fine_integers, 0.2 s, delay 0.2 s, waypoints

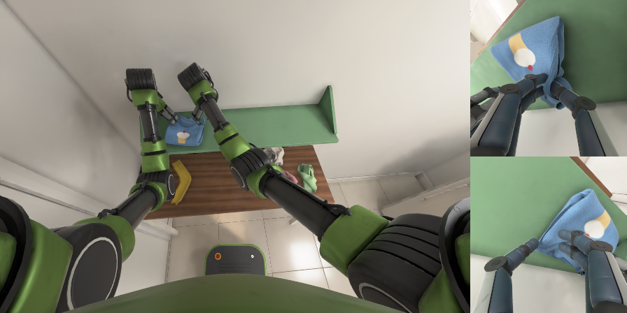R 656 139 1248, -2 24 -97, -64 74 19, 29, tips 0 -24 145, 12 23 147, -12 22 146. L 645 281 1249, 3 -34 -94, 50 82 -28, 0, tips 0 6 147, 12 -9 148, -12 -9 148. Base. Camera 105 2 1830, 52 0 -85, 0 -100 0
65580,13897,124804,-10480,28695,3544,2908,0,-2362,14516,1151,2290,14658,-1151,2222,14639,64542,28119,124924,7720,28779,-4980,0,0,614,14687,1152,-897,14790,-1151,-929,14794,0,0,0

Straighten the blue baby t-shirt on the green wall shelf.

65577,13896,124801,-10480,28695,3544,2911,0,-2412,14516,1152,2265,14737,-1152,2149,14643,64370,27507,124806,7663,28540,-5447,1471,0,1771,14542,1151,-1640,14643,-1152,-1662,14642,0,0,0
